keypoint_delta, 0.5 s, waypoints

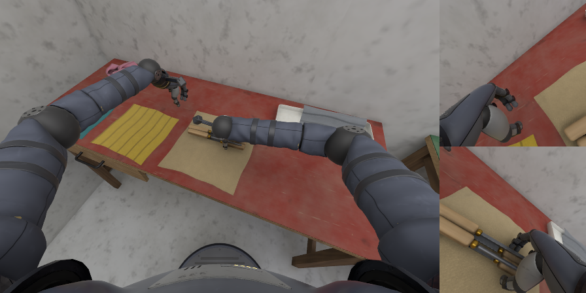R 40 588 453, 0 100 0, 39 0 92, 56, tips 15 11 124, 24 82 125, 7 82 125, -10 41 62, -21 38 57. L -171 514 615, 0 100 -1, -37 -1 -93, 28, tips 15 -25 124, 23 -68 125, 6 -68 125, -10 -40 66, -21 -39 60. Base. Head 0 54. Camera 1406, 0 81 58, 100 0 0

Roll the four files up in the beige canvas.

R500489499499500496503500505t500500500i500500500m500500500r500499504l500500502 L500500500t500500500i500500500m500500500r500500500l500500500 B500500500 E499500
